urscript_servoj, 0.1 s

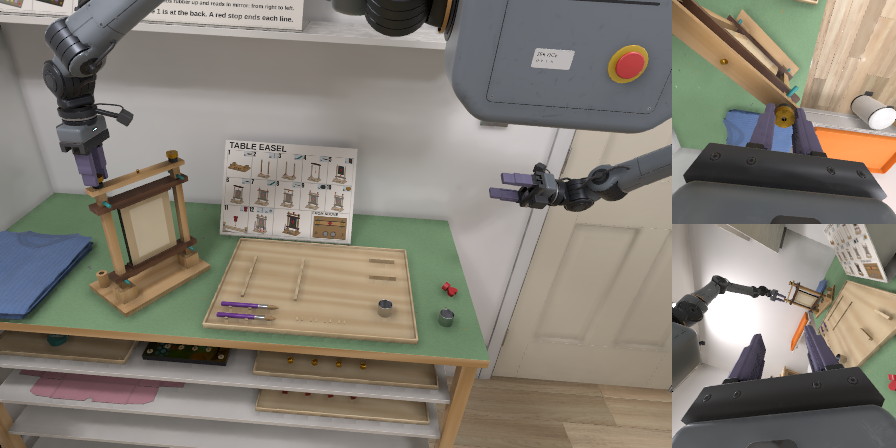R joints 35 47 -91 85 -5 61 -89, 324 -70 1106, -13 99 10, 48 15 -86, 56. L joints -43 108 -68 60 29 40 -152, 82 847 1156, 0 0 -100, -100 -2 0, 27. Torso joints 785. Base. Camera -726 264 1593, 85 6 -52, 10 -99 5
servoj([0.6166, 0.8217, -1.5837, 1.4865, -0.0923, 1.0613, -1.5560]) # right
rq_move(103) # right
servoj([-0.7457, 1.8800, -1.1891, 1.0540, 0.5052, 0.6946, -2.6593]) # left
rq_move(182) # left
set_torso([0.785])
set_base([0.000, 0.000, 0.0000])

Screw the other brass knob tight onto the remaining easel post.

servoj([0.6169, 0.8226, -1.5839, 1.4872, -0.0925, 1.0613, -1.5560]) # right
servoj([-0.8226, 1.8823, -1.1693, 1.0414, 0.5750, 0.6765, -2.8574]) # left
rq_move(141) # left
set_base([0.000, 0.000, 0.0001])
